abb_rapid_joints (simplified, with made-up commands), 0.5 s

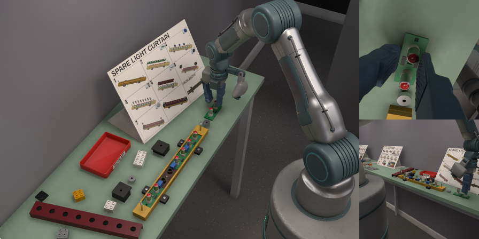R joints 37 46 96 -1 40 -121, 490 -347 44, -4 1 -100, -100 8 4, 26. Torso joints 245. Base. Camera 75 899 1276, 30 -64 -71, -91 -42 0
MoveAbsJ [36.6,45.8,96.1,-1.5,40.0,-121.1], v10, fine, tool0;
g_MoveTo 25.9;
Set_torso [244.6];
Set_base [0.0,0.0,0.0];

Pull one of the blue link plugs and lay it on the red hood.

MoveAbsJ [29.2,38.1,101.5,-3.1,45.1,-112.5], v200, fine, tool0;
g_MoveTo 22.3;
Set_base [0.1,0.1,0.0];
